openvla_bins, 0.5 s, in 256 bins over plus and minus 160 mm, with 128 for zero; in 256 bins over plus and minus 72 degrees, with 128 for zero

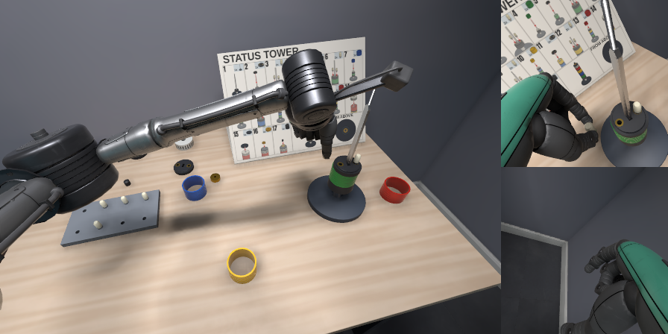R 757 20 344, 4 70 71, 20 -70 68, 49, tips 15 3 124, 15 90 125, 6 44 74, -10 41 66, -22 39 59. L 150 -37 472, 32 68 66, -6 71 -70, 1, tips 15 -35 124, 16 -57 126, 6 -45 65, -10 -41 58, -21 -41 52. Base. Head 12 35. Camera 1251, -4 -70 -71

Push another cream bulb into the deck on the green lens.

128 128 128 128 128 128 129 128 128 128 128 128 128 128 128 128 128 128 128 128 128 128 144 130 132 128 127 128 0 128 128 128 128 128 128 128 128 128 128 128 128 128 128 128 128 128 128 128 128
